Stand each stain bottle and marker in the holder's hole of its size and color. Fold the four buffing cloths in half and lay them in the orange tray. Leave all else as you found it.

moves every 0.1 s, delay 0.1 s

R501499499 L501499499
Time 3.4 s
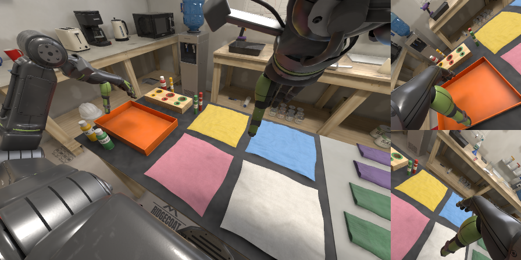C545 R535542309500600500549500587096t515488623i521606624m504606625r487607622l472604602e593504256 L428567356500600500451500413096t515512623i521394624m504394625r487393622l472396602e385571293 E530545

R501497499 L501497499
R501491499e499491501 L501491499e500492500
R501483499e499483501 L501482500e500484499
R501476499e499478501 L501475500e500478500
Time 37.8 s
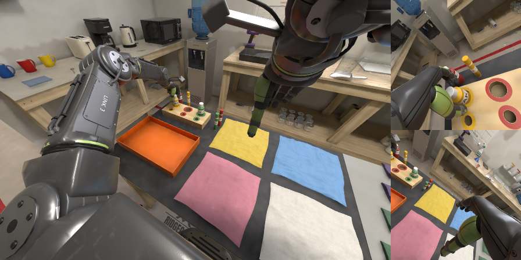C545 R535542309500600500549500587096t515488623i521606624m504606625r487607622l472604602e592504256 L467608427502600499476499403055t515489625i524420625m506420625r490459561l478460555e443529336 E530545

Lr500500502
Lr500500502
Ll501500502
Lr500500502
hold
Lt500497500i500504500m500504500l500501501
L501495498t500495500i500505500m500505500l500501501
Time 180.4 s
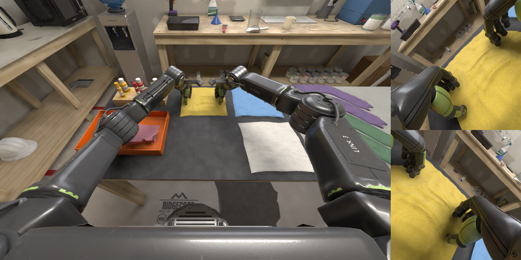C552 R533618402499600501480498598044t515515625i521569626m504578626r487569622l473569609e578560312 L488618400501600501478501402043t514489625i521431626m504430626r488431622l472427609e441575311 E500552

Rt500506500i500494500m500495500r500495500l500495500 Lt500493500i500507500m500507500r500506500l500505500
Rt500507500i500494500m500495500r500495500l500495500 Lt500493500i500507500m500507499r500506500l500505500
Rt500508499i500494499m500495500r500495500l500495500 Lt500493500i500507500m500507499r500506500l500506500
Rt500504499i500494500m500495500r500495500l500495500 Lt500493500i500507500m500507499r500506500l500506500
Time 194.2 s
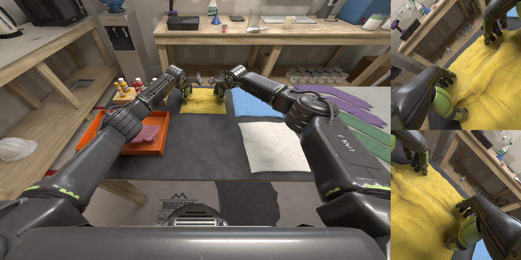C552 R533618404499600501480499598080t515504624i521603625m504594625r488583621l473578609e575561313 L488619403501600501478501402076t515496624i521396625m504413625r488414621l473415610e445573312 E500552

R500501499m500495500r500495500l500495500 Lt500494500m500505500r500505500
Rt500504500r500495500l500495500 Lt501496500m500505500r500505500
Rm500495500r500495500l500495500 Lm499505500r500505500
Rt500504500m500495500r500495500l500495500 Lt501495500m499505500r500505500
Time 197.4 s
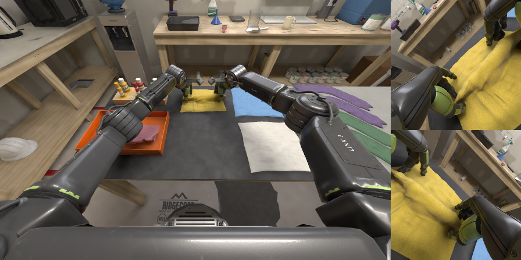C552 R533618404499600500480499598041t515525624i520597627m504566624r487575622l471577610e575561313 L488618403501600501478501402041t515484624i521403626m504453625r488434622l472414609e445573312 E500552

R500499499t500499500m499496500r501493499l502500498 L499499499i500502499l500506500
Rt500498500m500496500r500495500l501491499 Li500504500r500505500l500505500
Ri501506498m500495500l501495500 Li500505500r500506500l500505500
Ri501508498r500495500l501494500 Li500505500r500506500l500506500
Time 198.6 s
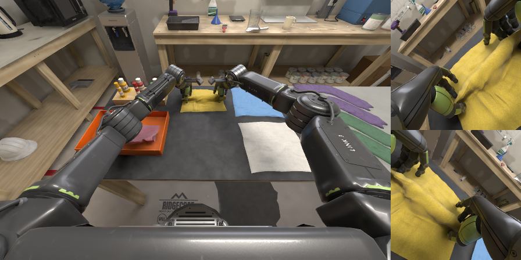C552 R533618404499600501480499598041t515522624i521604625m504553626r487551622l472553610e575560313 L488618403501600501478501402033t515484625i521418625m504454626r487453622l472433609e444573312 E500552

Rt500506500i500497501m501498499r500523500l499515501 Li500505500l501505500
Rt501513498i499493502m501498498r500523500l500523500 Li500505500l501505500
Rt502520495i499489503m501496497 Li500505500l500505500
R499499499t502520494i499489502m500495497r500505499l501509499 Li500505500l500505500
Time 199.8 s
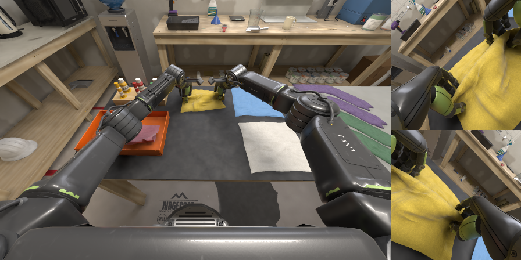C552 R533618404499600501480499598011t518542620i520588628m505547625r487568621l472570609e575560313 L488618403501600501478501402024t515484625i521436625m504454626r488453622l472451609e444573312 E500552

Rr500499500l500499500 Li500505500
Rt498505499i500498500 Li500506500
Rr500498500l500498500 Li500506500
Rt498506498i500498500 Li500506500
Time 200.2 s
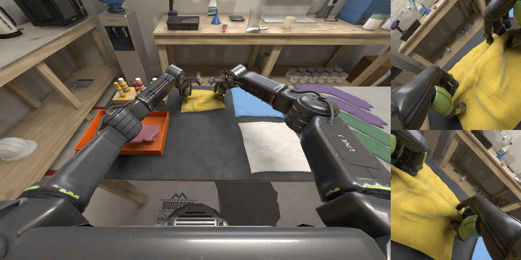C552 R533618404499600501480499598008t519543620i520587627m504546625r487567621l472569609e575560313 L488618403501600501478501402021t515484625i521443626m504454626r488453622l472451609e444573312 E500552

Li500506500
Li500506499
Rr500499500l500499500 Lt500490499i500503499
R500498498t498506498i500499500 L500498499t500483498i499504498m500502499
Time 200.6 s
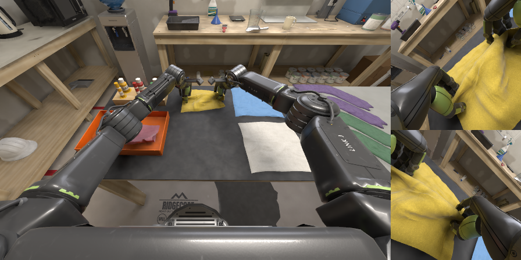C552 R533618404499600501480499598006t519544620i520585627m504546625r487565621l472567609e575560313 L488618403501600501478501402017t515484625i521449626m504454625r488453622l472451609e444573312 E500552

Lt501477496i499506497m500504498
R500498499 L500497498t502477494i499509496m501505497
Rr500499500l501499500 Li499508497
R499497499i500499500 Lt501485495
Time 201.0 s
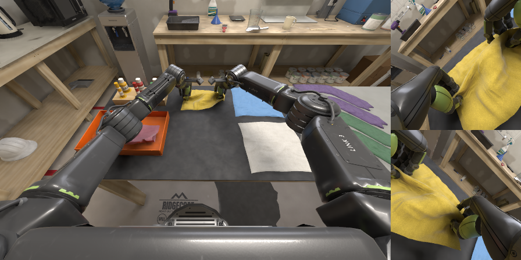C552 R533618403499600501480499598002t519548619i520585627m504544624r487564621l472566609e575560313 L488618403501600501478501402000t516467623i521453624m504456624r488453622l472451609e444573312 E500552

Lt501485495i499509496
Rr500499500l500499500 Li500510496
L499498499t502484495
hold
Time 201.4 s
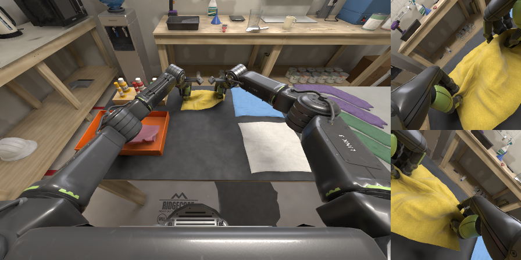C552 R533618404499600501480499598000t519548619i520584627m504544624r487563621l473565609e575560313 L488618403501600501478501402000t515466623i520453624m505456624r488453622l472451609e444573312 E500552

L500498498t501483495
hold
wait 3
R500498498
L499498499
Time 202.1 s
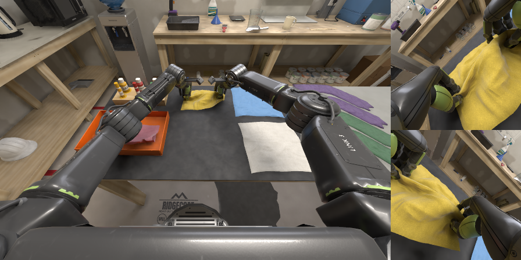C552 R533618403499600501480499598000t519548619i520584627m504544624r487563621l473565609e576560313 L488618403501600501478501402000t516466623i522454624m505455624r488453622l472451609e444573312 E500552

R500497499 L499497499
R499496499 L500496498
R499496498 L500496498
R499496498 L499496498
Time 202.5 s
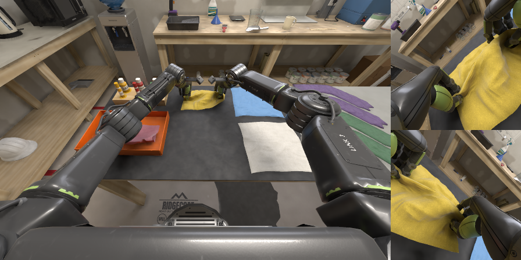C552 R533617404499600501480499598000t519548619i520584627m504544624r487563621l473565609e576560313 L488617403501600501478501402000t516466623i522454624m505455624r488453622l472451609e444572312 E500552

R500496499 L499496499
R500495499 L499496499
R500495499 L500496498
R500495498 L500495498
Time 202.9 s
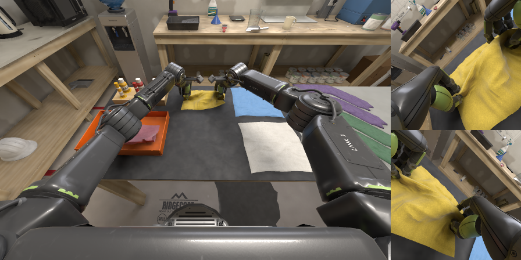C552 R533616403499600501480499598000t519549619i520584627m504544624r487563621l473565609e576559313 L488616403501600501478501402000t516466623i522454624m505455624r488453622l472451609e444572312 E500552

R499496498
R499497499 L499497499
L499497498
R500498499
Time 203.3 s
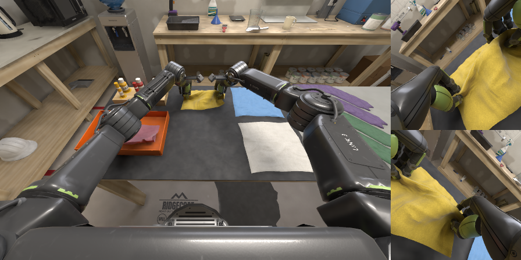C552 R533615403499600501480499598000t519549619i520584627m504544624r487563621l473565609e576559313 L488615403501600501478501402000t516466623i522454624m505455624r488453622l472451609e444571312 E500552

R500498498
hold
hold
hold
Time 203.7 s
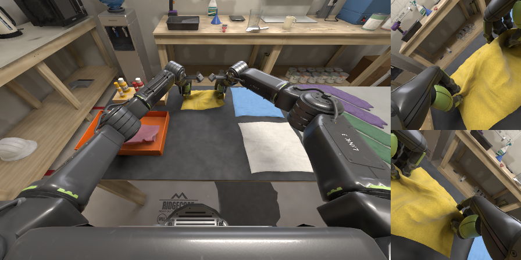C552 R533614403499600501480499598000t519549619i520584627m504544624r487563621l473565609e576559313 L488615403501600501478501402000t516466623i522454624m505455624r488453622l472451609e444571312 E500552

Rt498499501i500499500m500501500r500502500l500501500
Rt497486504i500498499m499514502r500508501l500508501
Rt496470505i501497499m499533504r500512501l500513500
Rt496466505m500536503r500512500l500513500
Rt498476502m501523499r500511499l500511499
hold
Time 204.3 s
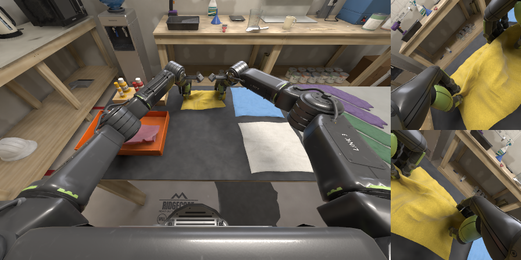C552 R533614403499600501480499598037t515524624i521581626m503572627r487574622l472577609e576559313 L488615403501600501478501402000t516466623i522454624m505455624r488453622l472451609e444571312 E500552

Rt500497500r500504500l500503500
hold
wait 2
R499499499
R499500499
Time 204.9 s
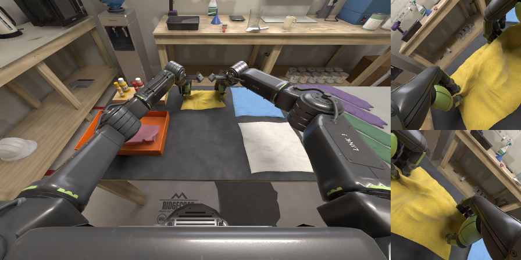C552 R533615403499600501480499598052t515513625i521581626m504580625r487581622l472583609e576559313 L488615403501600501478501402000t516466623i522454624m505455624r488453622l472451609e444571312 E500552

R500501499
R500501499
R500501499
R499502499
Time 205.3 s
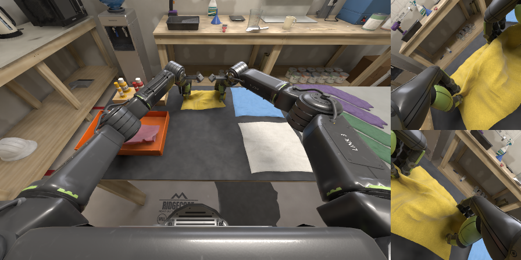C552 R533615404499600501480499598052t515514625i521581626m504580625r487581622l472583609e576559313 L488615403501600501478501402000t516466623i522454624m505455624r488453622l472451609e444571312 E500552

hold
R500501498
hold
R500500499
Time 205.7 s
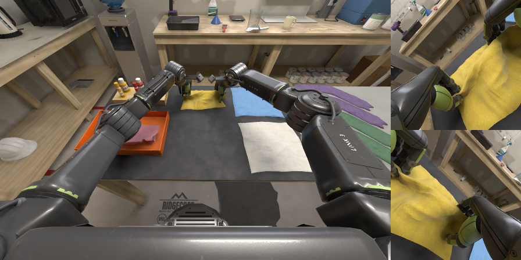C552 R533616404499600501480499598052t515514625i521581626m504580625r487581622l472583609e576560313 L488615403501600501478501402000t516466623i522454624m505455624r488453622l472451609e444571312 E500552

hold
hold
hold
R500497498
R500495499
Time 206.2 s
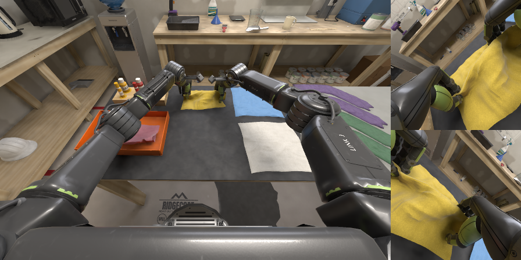C552 R533617404499600501480499598052t515514625i521581626m504580625r487581622l472583609e575560313 L488615403501600501478501402000t516466623i522454624m505455624r488453622l472451609e444571312 E500552

R500492500
R499490500
R499489500
R499489500
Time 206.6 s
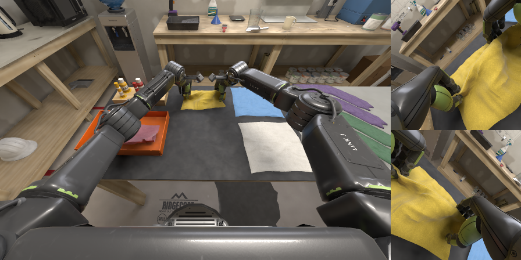C552 R533614404499600501480499598052t515514625i521581626m504580625r487581622l472583609e575559313 L488615403501600501478501402000t516466623i522454624m505455624r488453622l472451609e444571312 E500552

R499492500
R499494499
R500496499
hold
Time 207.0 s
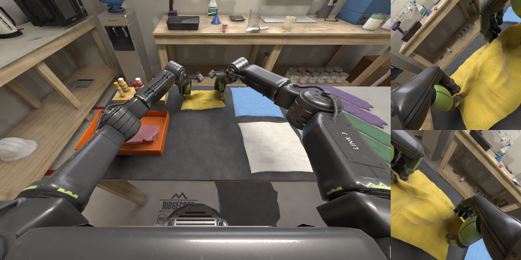C552 R533611405499600501480499598052t515514625i521581626m504580625r487581622l472583609e575557313 L488615403501600501478501402000t516466623i522454624m505455624r488453622l472451609e444571312 E500552

hold
hold
Rt500506500i500495500m500495501r500495500l500495500
hold
Ri500494500m500495500r500495500
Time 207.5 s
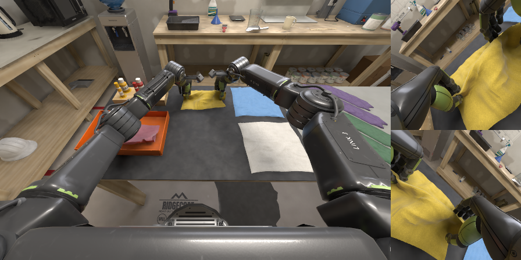C552 R533611405499600501480499598047t515516625i521578626m504578626r487579622l472580609e575557313 L488615403501600501478501402000t516466623i522454624m505455624r488453622l472451609e444571312 E500552

Rt500505500i500493500m500494500r500495500l500496500
Rt500504500i500493500m500494500r500495500l500495500
Rt500504500i500493500m500495500r500495500
Rt500505500i500493500m500494500r500495500l500495500
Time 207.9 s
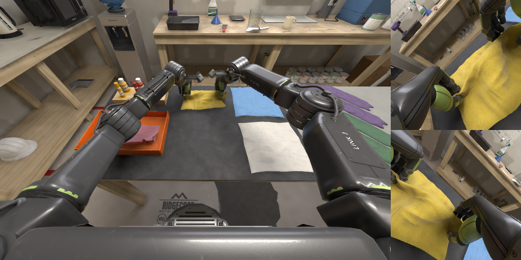C552 R533611405499600501480499598034t515522625i521570626m504571626r487572622l472574609e575557313 L488615403501600501478501402000t516466623i522454624m505455624r488453622l472451609e444571312 E500552

Rt500505500i500493500m500494500r500495500l500495500
Rt500505500i500493500m500494500r500495500l500495500
Rt500506499i500493499m500494499r500495500l500495500
Rt500506499i500493499m500494499r500495500l500494500
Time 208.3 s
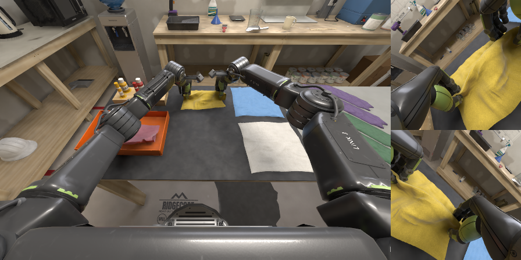C552 R533611405499600501480499598021t515527625i521562626m504564626r487566622l472569609e575557313 L488615403501600501478501402000t516466623i522454624m505455624r488453622l472451609e444571312 E500552

Rt500505500i500493500m500495500r500495500l500494500
Rm500496500r500495500l501494500
Rt500503500i500495500m500496500r500495500l501494500
Rt500505500i500493499m500495500r500495500l500494500
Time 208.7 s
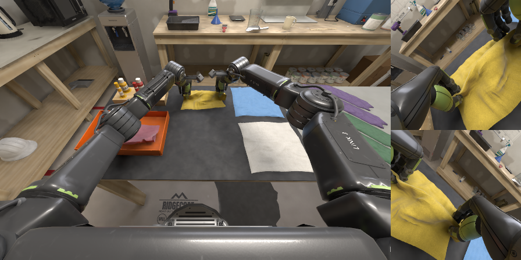C552 R533611405499600501480499598009t515533625i521554626m504558625r487560622l472561609e575557313 L488615403501600501478501402000t516466623i522454624m505455624r488453622l472451609e444571312 E500552

Rt500505500i500494499m500495500r500494500l500495500
Rt500505500i500495499m500495500r500494500l500494500
Rt500506500m500495500r500494500l500494500
Rt500507500m500495500r500494500l500494500
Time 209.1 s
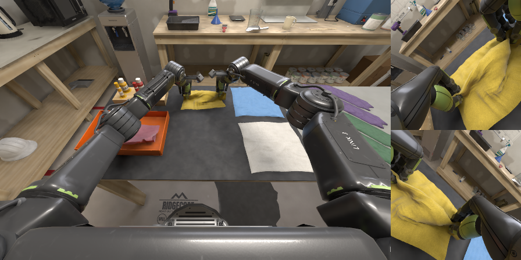C552 R533611405499600501480499598000t515536625i522550626m504552626r487553622l472554610e575557313 L488615403501600501478501402000t516466623i522454624m505455624r488453622l472451609e444571312 E500552

Rm500495500r500495500
Rt501512496i499493497m500497498
Rt502520492i498488495m500495496
Rt502526490i497485494m500493496
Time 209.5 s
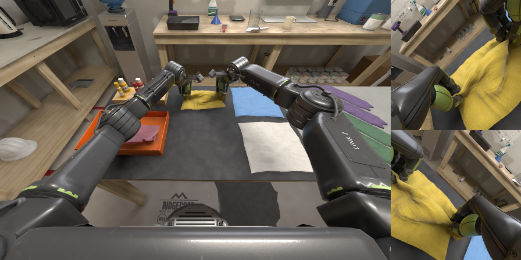C552 R533611405499600501480499598000t515537626i522551626m504551626r487547622l472549610e575557313 L488615403501600501478501402000t516466623i522454624m505455624r488453622l472451609e444571312 E500552

Rt502526490
hold
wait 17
R499496498 L499496498
R499494497500499500500 L499493498
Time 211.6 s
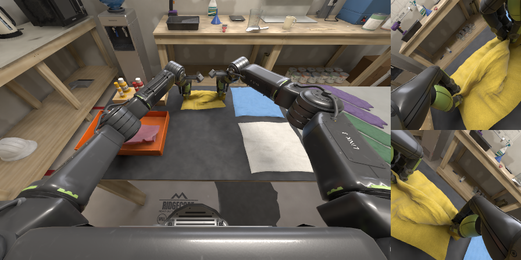C552 R533611405499600501480499598000t513537625i517551625m503550626r487547622l472549609e575557313 L488615403501600501478501402000t516466623i522454624m505455624r488453622l472451609e444571312 E500552

R500490496 L499489498
R500487495500499500500 L500486497
R500482494500499499500 L500481496
R500480493500498499500 L499478496
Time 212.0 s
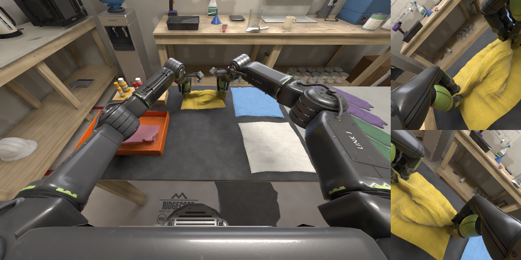C552 R533608404499600501479499598000t513537625i517551625m503550626r487547622l472549609e576555313 L488611402501600501478501402000t516466623i522454624m505455624r488453622l472451609e443570312 E500552

R500479492 L499477495
R500479491500498500500 L499477495
R500480490500498500500 L499477494
R500480488500498500500 L499478492499499501500
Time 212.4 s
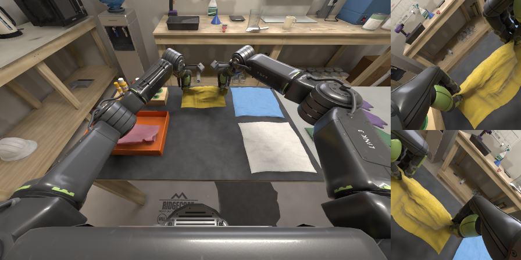C552 R533599401499600501476499597000t513537625i517551625m503550626r487547622l472549609e580551312 L488602401501600501478501402000t516466623i522454624m505455624r488453622l472451609e441567313 E500552

R499482486500498500500 L499479489
R500483485500498500500 L499480486500500500500
R500485483 L498482484
R500486482500498499500 L498485483
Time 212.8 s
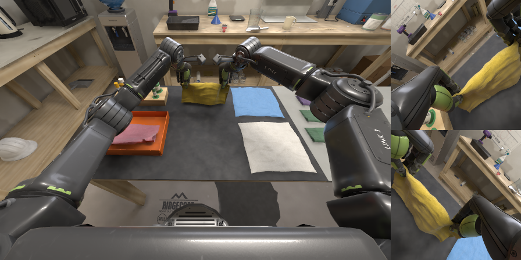C552 R533592396499600501473499596000t513537625i517551625m503550626r487547622l472549609e585548310 L488593397500600501479501402000t516466623i522454624m505455624r488453622l472451609e438565313 E500552

R500487481 L499486481
R499488481499498500500 L499487480e488498499
R500489480 L499487480e488499498
R500488481500498500500 L498488480
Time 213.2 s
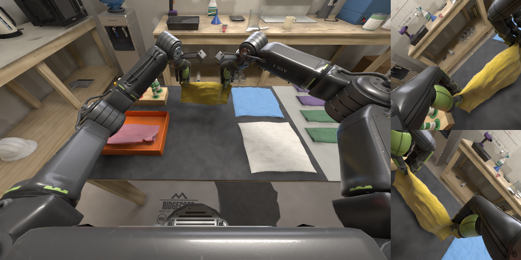C552 R533587389500600501471499596000t513537625i517551625m503549626r487547622l472549609e591545308 L488587390500600501479501402000t516466623i522454624m505455624r488453622l472451609e433566313 E500552

R500488481 L499488480
R500489481500498500500 L499488480
R500489480 L499488480
R500489481499498500500 L498488481
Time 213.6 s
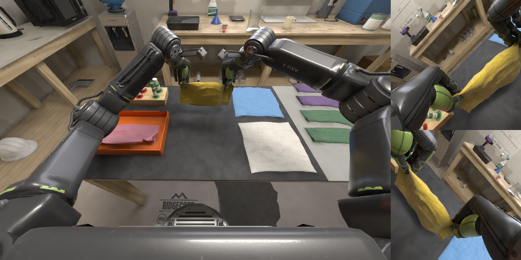C552 R533582381500600501469499595000t513537626i517551625m503549626r487547622l472549609e596543304 L488582381500600501479501402000t516466623i522454624m505455624r488453622l472451609e429566312 E500552

R500490484 L498489483
R500492487500499500500 L499492486
R500494491 L499494490
R500496494 L499496493
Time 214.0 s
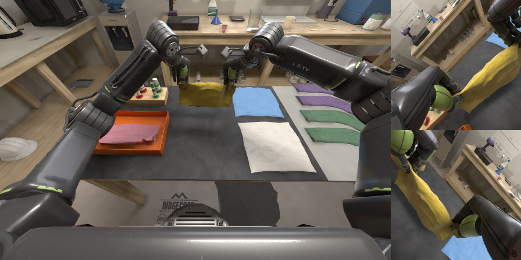C552 R533578374499600501467499594000t513537626i517551625m503549626r487547622l472549609e600542302 L488578375500600501479501402000t516466623i522453624m505455624r488453622l472451609e426566312 E500552

R499498496
L499498498
hold
hold
